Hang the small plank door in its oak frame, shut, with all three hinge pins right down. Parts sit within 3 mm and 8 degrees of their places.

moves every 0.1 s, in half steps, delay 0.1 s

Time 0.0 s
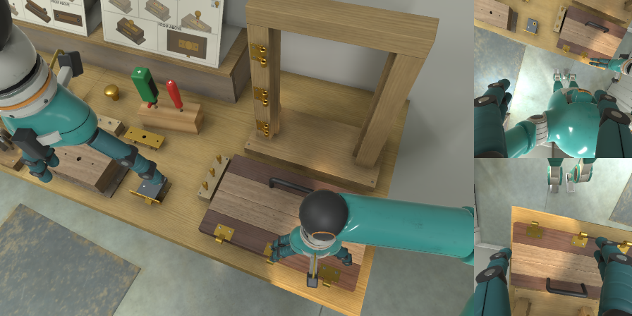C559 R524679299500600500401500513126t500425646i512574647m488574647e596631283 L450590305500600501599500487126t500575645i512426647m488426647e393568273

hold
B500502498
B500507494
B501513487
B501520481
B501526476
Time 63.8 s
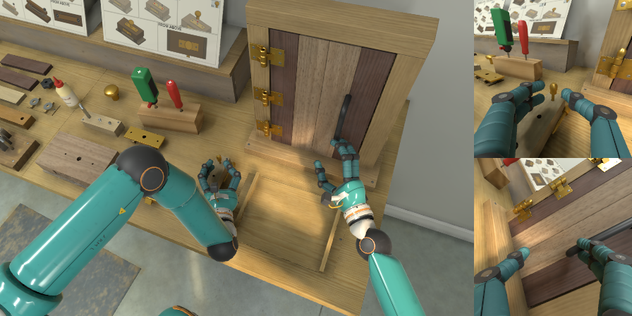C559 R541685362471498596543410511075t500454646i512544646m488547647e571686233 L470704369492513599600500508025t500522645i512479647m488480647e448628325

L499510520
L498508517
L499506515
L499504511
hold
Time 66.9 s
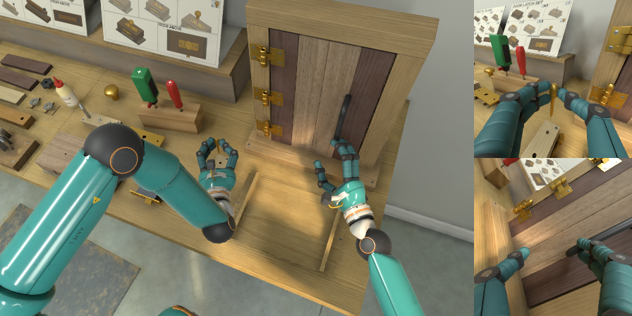C559 R541685362471498596543410511075t500454646i512545646m488548647e571686233 L473682374494512599600499506009t500515646i512488647m488490647e443610325

L557410497501518498500e488428471
L562412497501520498500e487434469
L564412497501520498500e483440471
Ri500535494 L564410498502520496500e477444475
L562412497502520496500e467458490
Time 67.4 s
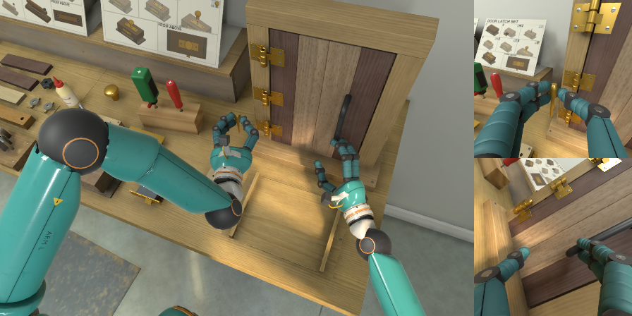C559 R541685362471498596543410511075t500454646i512545646m488548647e571686233 L489657373512512599599497488009t500515646i512488647m488490647e438591317

L561414499501520498500e462468499
L559416507501520498500
L548428524501514498500
L533444541500508500500
L521462547
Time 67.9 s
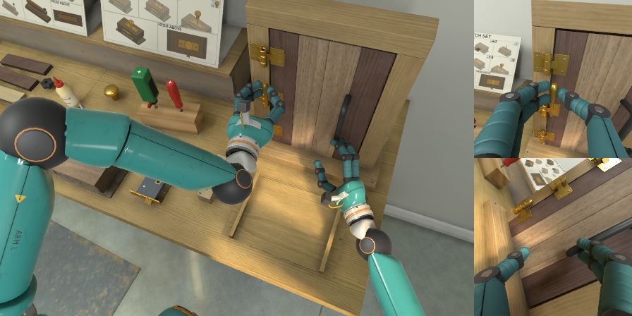C559 R541685362471498596543410511075t500454646i512545646m488548647e571686233 L505636376527511596596496473009t500515646i512488647m488490647e431583315

L513472540
L506488523
L502496510
hold
hold
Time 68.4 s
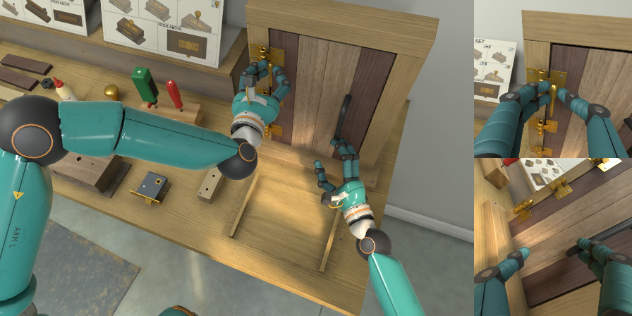C559 R541685362471498596543410511075t500454646i512545646m488548647e571686233 L507630383528511596596496473009t500515646i512488647m488490647e429583316

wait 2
L496522503503500499500
L496544504504500500500
L496554509504500500500e521528511
L496544513505500498500
L492530521
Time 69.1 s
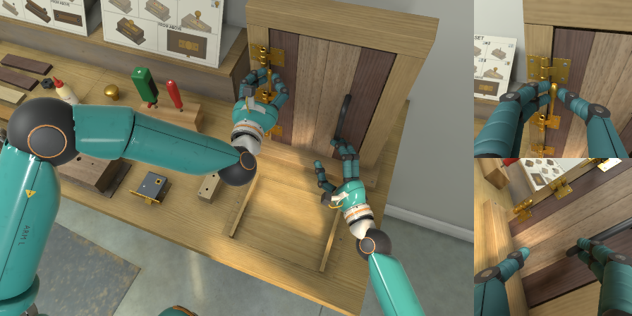C559 R541685362471498596543410511075t500454646i512545646m488548647e571686233 L506638384528508596596497472009t500515646i512488647m488490647e432587318

L489518526502500501500
L489508526
L492506521
hold
L498500504
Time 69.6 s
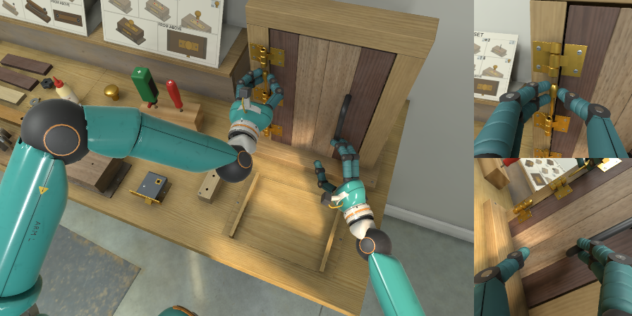C559 R541685362471498596543410511075t500454646i512545646m488548647e571686233 L504643389528506596596497472009t500515646i512488647m488490647e431591321

L499500502
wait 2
L499504502
L499510502
L499514502
L499514502498500499500
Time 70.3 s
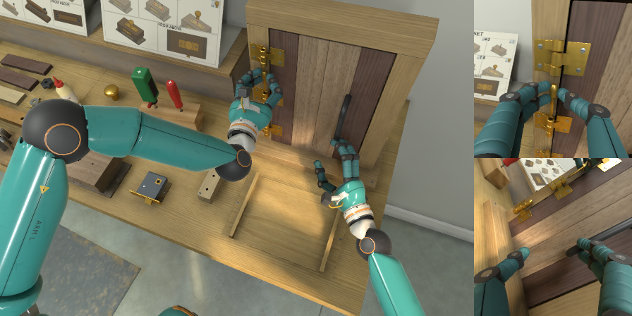C559 R541685362471498596543410511075t500454646i512545646m488548647e571686233 L504644390528507596596497472009t500515646i512488647m488490647e431592322

L499516502
L500520500
L500524500
L500524500
L500524500
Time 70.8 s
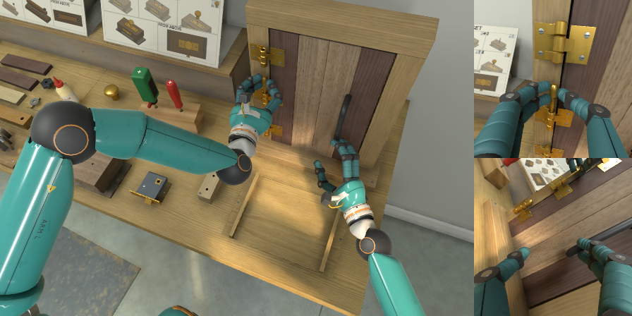C559 R541685362471498596543410511075t500454646i512545646m488548647e571686233 L504649390528507596596497472009t500515646i512488647m488490647e432594323

Ri500534494 L500520500
L500512500
hold
hold
hold
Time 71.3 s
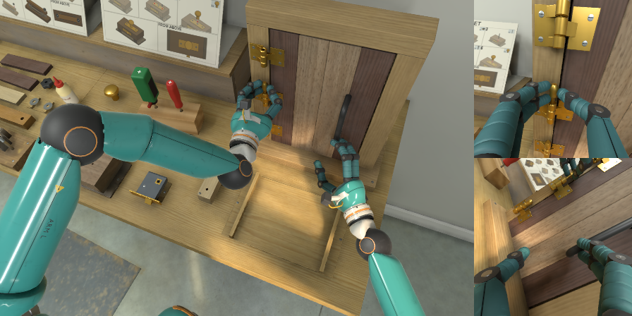C559 R541685362471498596543410511075t500454646i512545646m488547647e571686233 L504653390528507596596497472009t500515646i512488647m488490647e433597324

Lt500498499i500502499m500501499
Lt500501500i500501500m500501500
Lt500502500i500498500m500498500
Lt500503500i500497500m500497500
Lt500504500i500495500m500495500
Lt500507500i500492500m500491500
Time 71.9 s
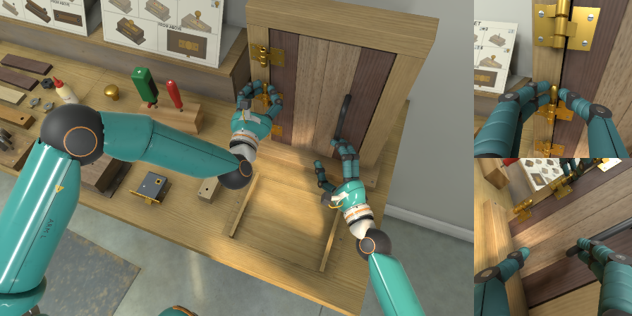C559 R541685362471498596543410511075t500454646i512545646m488547647e571686233 L504653390528507596596497472013t500517646i512486647m488487647e433597324

Lt500504500
hold
hold
hold
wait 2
L492496480
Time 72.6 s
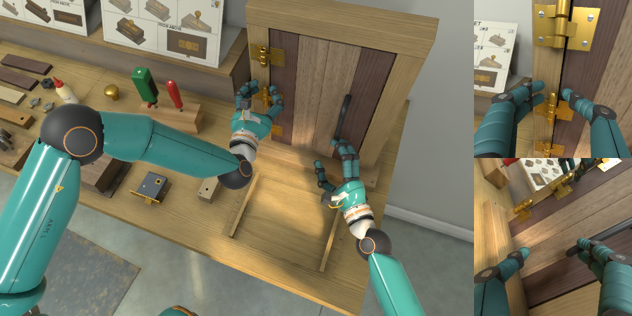C559 R541685362471498596543410511075t500454646i512545646m488547647e571686233 L504653390528507596596497472026t500522646i512479647m488479647e433597324

L486492457t500495500i500506500m500505500e498474486
L476494441496502507500t500494500m500506500e493462479
L469504437491504518500t500494500i500507500
L467512454485506526500t500494499i500507499m500506499
L469518473480508530500t500494499i500507499m500506499
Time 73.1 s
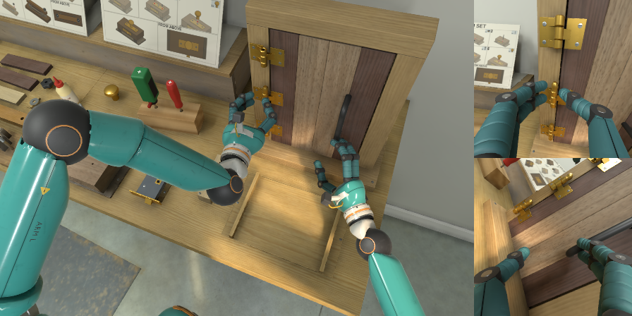C559 R541685362471498596543410511075t500454646i512545646m488547647e571686233 L499652378529512595596501471016t500517646i512484647m488484647e431590321

L471522483479508532500t500494500i500506500m500506500e458478504
L472522484479508532500i500505500m500505500e452486512
Rm500463491 L472524484479508532500t500496500i500505500m500505500e452494516
L472522484480510530500t500495500i500505500m500505500e455496513
L472524488478512529500t500498499i500502499m500501499e452500516
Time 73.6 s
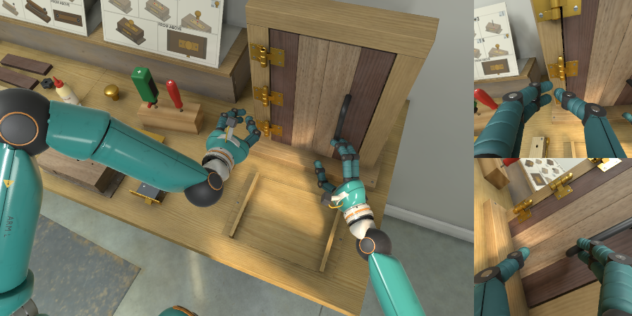C559 R541685362471498596543410511075t500454646i512544646m488547647e571686233 L491658372529537588589522461001t500510646i512492647m488491647e420584322

L477524493478512529500t500496498i500504498m500503498e460502513
L479526498478514529500t500496498i500504498m500503498
L483526503479518528500
L484526505478518525500m500502500e470508512
L482528504478518527500t500498500i500501500e470514516
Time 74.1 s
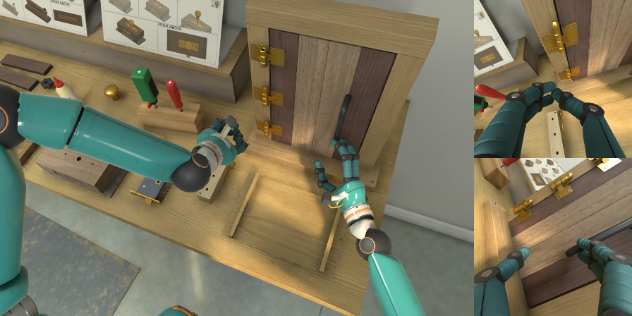C559 R541685362471498596543410511075t500454646i512544646m488547647e571686233 L485665370526560575575536445000t500506644i512496646m488495645e410584324

L482528504478518527500
L485526504478520525500m500501500
Ri500534495 L485530504478520525500
L484530505479518528500i500502499
L484528505479518528500
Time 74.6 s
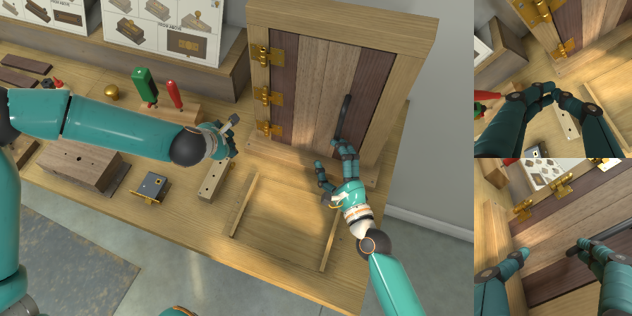C559 R541685362471498596543410511074t500454646i512544646m488547647e572686233 L480673370521580557555538426000t500505645i512496646m488495646e405587327

L485528504478520527500
L487530504478520527500
L489532504480522526500
L495534502483524525500
L498536504486526524500
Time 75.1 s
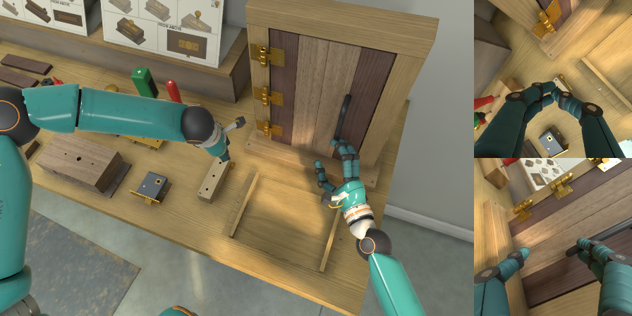C559 R541685362471498596543410511074t500454646i512544646m488547647e572686233 L476682371508592537531533411000t500505645i512496646m488495646e407593331

L501540503486526524500
L501538503485526521500
L501538503485528521500
L503538504486528524500
L504540502486528524500
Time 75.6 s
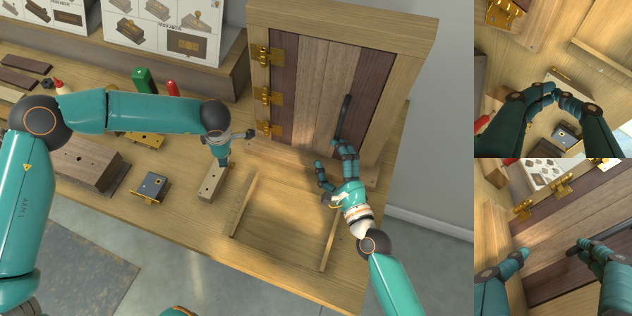C559 R541685362471498596543410511074t500454646i512544646m488547647e572686233 L476692371495597524502524403000t500505645i512496646m488495646e415603335

L502538501487526522500
L501536503485524521500
L501534503486524520500
L502532501489522517500
L502524501493516514500
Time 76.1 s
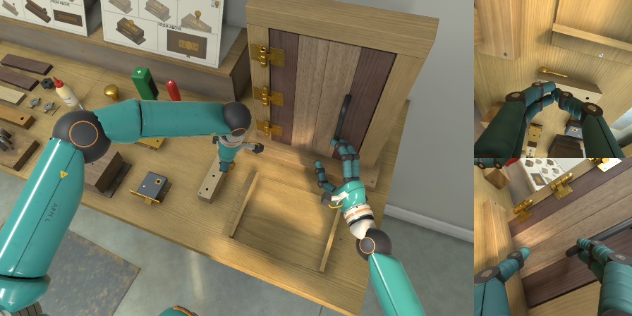C559 R541685362471497596543410511074t500454646i512544646m488547647e572686233 L476702371478597513475507404000t500505645i512496646m488495646e425616336

L502514501496510509500
hold
hold
Ri500534494
hold
L499500502
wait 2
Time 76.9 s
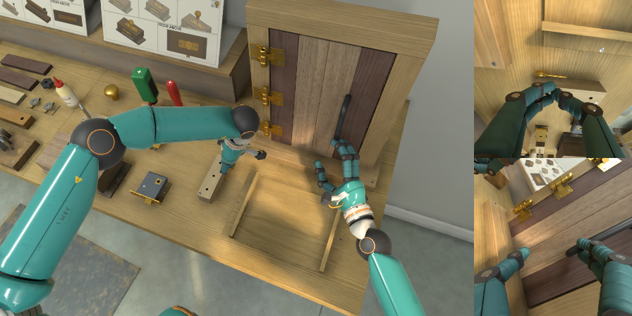C559 R541685362471497596543410511074t500454646i512544646m488547647e572686233 L476705372473596512467502406000t500505645i512496646m488495646e429620335

L510514498
L521526495500498500500
L519534494e525522490
L510534498
L504532502
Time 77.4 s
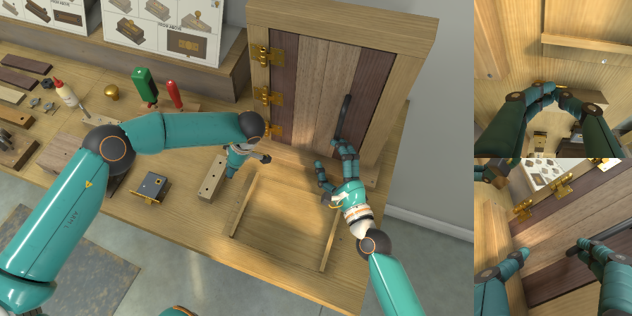C559 R541685362471498596543410511074t500454646i512544646m488547647e571686233 L479710371473595511467502405000t500505645i512496646m488495646e433623334

L499532502
L502520505
L504512511
L506506514
L507502517
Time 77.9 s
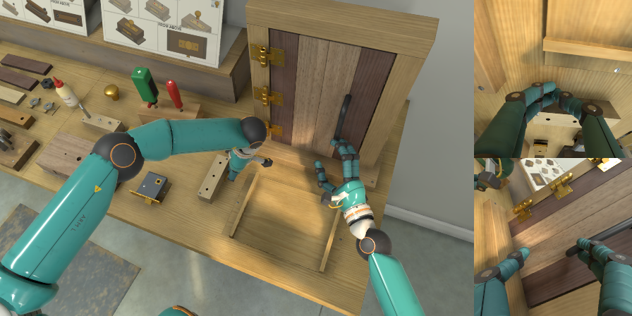C559 R541685362471498596543410511074t500454646i512544646m488547647e571686233 L480716372473596511468502405000t500505645i512496646m488495646e435629334

L507500517
L507500517
L507502517
L507502517
L507500517
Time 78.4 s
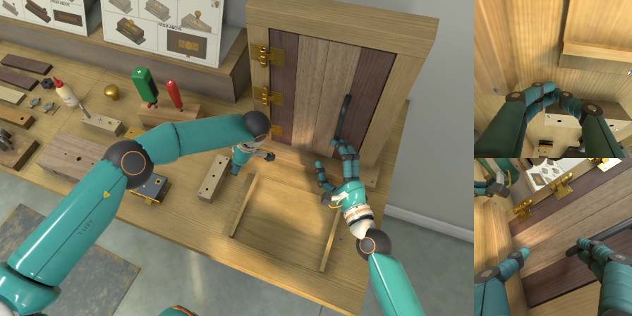C559 R541685362471498596543410511074t500454646i512544646m488547647e571686233 L482716377473596511467502405000t500505645i512496646m488496646e439633332

L506500514
L504500513
L504502511
hold
L501502503
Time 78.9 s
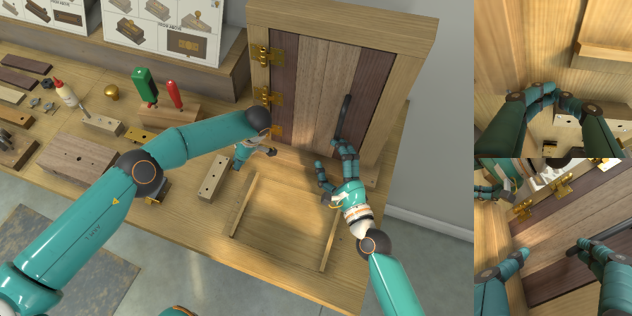C559 R541685362471498596543410511074t500454646i512544646m488547647e571686233 L483716380473596511467502405000t500505645i512496646m488495646e442638330

hold
hold
hold
hold
L503500504
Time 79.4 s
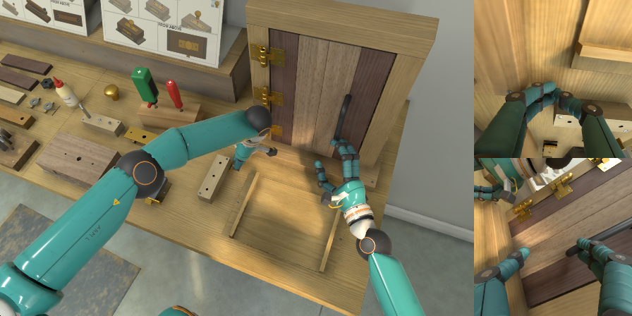C559 R541685362471498596543410511074t500454646i512544646m488547647e571686233 L483716380473595512467502405000t500505645i512496646m488496646e443638329

L504500506
L504502506
L502500505
L501500503
L501498503
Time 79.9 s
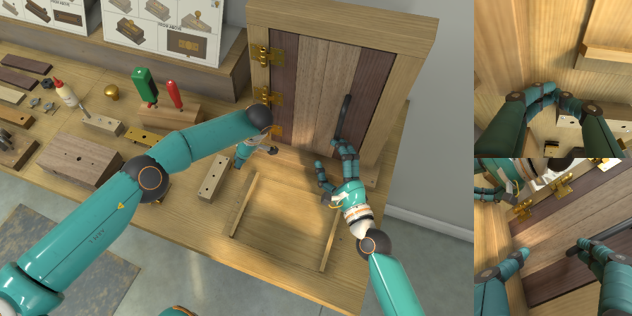C559 R541685362471498596543410511074t500454646i512544646m488547647e571686233 L484716381473595511467502405000t500505645i512496646m488495646e445641328

L500492500
L498484495
L500472496t500503500i500497500m500497500
L502464496498498499500t500510501i500489501m500490501
L500468500500486496500t500515501i500485501m500485501
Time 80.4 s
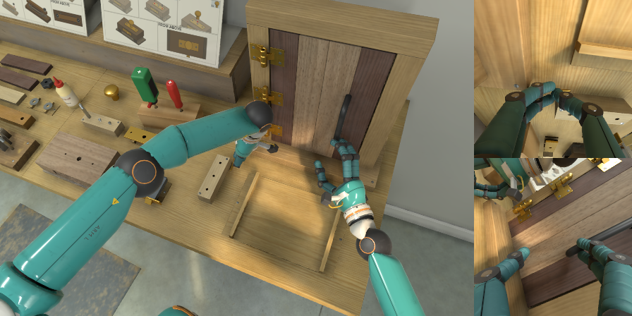C559 R541685362471498596543410511074t500454646i512544646m488547647e571686233 L484712381473595512467502405000t500506645i512495646m488494646e443637329

L498480504501472494500t500514501i500486501
L496492507504466493500i500491500
L497498505504464493500m500496500
L496498507503462490500
L496500507503464490500
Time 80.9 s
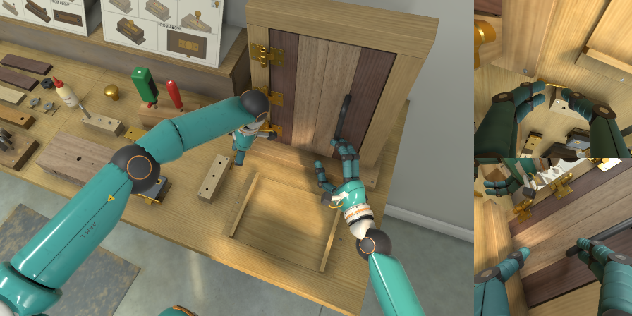C559 R541685362471498596543410511074t500454646i512544646m488547647e571686233 L483707381476597507494506400025t500522646i512480647m488480647e442634330

L496500507502464492500t500500499
L497500505502464492500
L496498507504462491500
L496496509504462491500
L496498507502464492500
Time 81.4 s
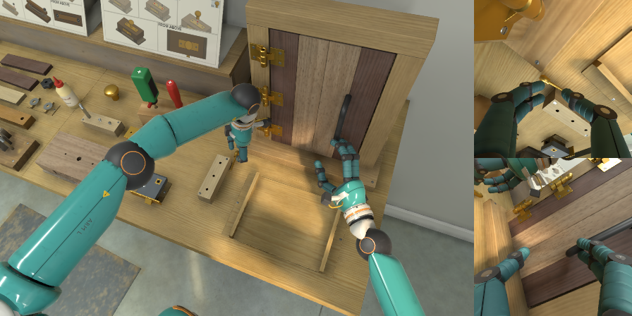C559 R541685362471498596543410511074t500454646i512544646m488547647e571686233 L483707383483598503526508404025t500522645i512479647m488480647e439634332

L495500506502464492500
L496500504503464490500
L497498505503464490500
L496498507502462492500
L496500507504462493500
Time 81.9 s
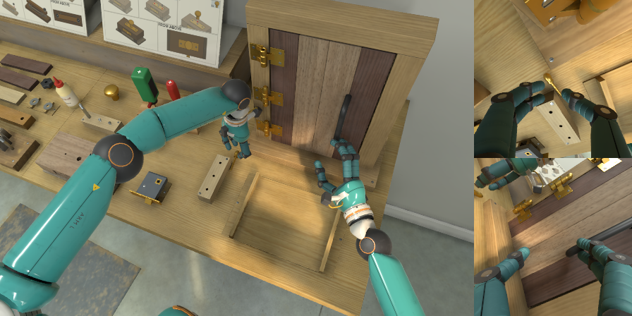C559 R541685362471498596543410511074t500454646i512544646m488547647e571686233 L482707384491600501560506420025t500522645i512479647m488480647e434632335

L491498513503460490500e479482510
L490496515500460491500
L487494516498460490500
L489496517496462489500
Ri500534495 L496502504497470492500
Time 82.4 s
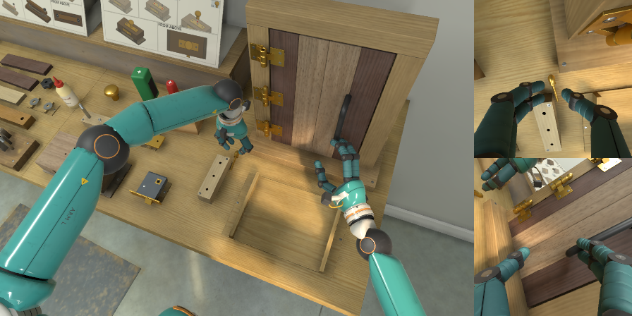C559 R541685362471498596543410511074t500454646i512544646m488547647e571685233 L481706386499600504583503445025t500522645i512479647m488479647e428627337

L497500501498476495500
L499500502499486497500
L499500502
hold
hold
L500510500500496500500t500498500i500502500m500502500
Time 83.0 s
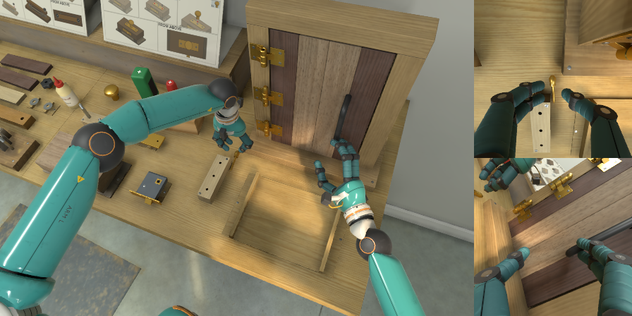C559 R541685362471498596543410511074t500454646i512544646m488547647e571686233 L481706387501600503591500458025t500522645i512479647m488479647e426626338

L499520502500492500500t500496499i500503499m500504499
L499528502500492500500t500498500i500502500m500502500
L499528502500492500500t500496499i500504499m500504499
L499528502500492500500t500501500i500499500m500499500
L501522503500492500500t500501500i500500501m500499500
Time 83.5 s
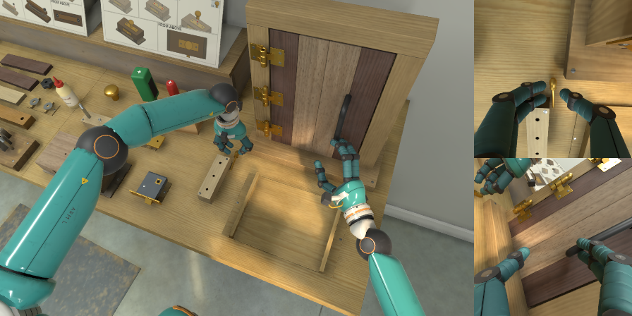C559 R541685362471498596543410511074t500454646i512544646m488547647e571686233 L480711387501600503593500463020t500519645i512482646m488482646e427629338

L499514502500494500500t500502501i500499501
hold
Lt500500501
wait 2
L500504500
Ri500534494 L500508500
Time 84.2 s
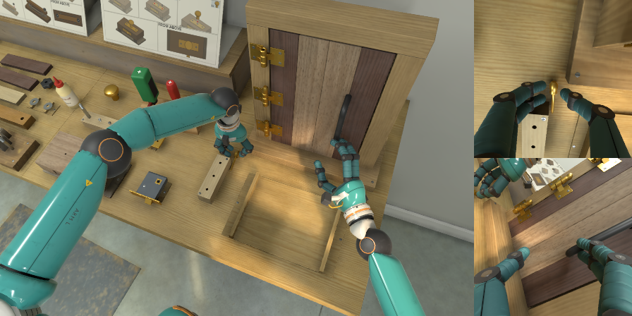C559 R541685362471498596543410511074t500454646i512544646m488547647e571686233 L480714387501600503594500467021t500520646i512481647m488481646e427632338

L500510500
L502508501
L500508500
L500510500
L499510502
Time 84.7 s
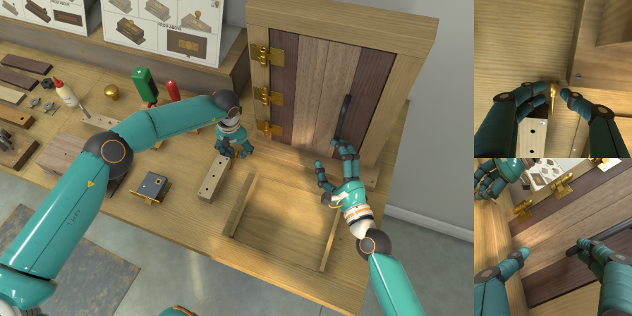C559 R541685362471498596543410511074t500454646i512544646m488547647e571686233 L481716387501600503594500467021t500520646i512481647m488481646e428633337

L500508500
R500500500500500500500 L500500500
hold
hold
hold
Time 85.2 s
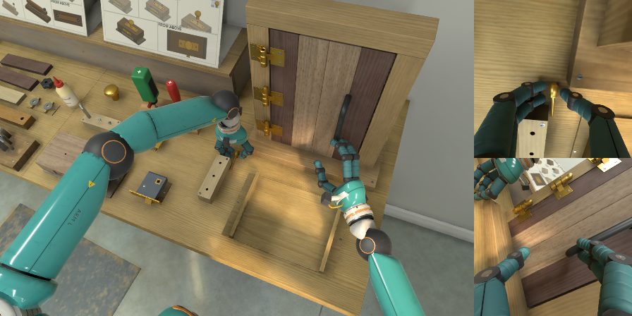C559 R541685362471497596542410510074t500454646i512544646m488547647e571686233 L481717387501600503594500467021t500519646i512481647m488481646e428633337

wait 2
Lt500495500i500506500m500504501
L500502500
Lt500494500i500506500m500505500
L500504500t500494500i500506500m500506500
Lt500499500i500501500m500506500
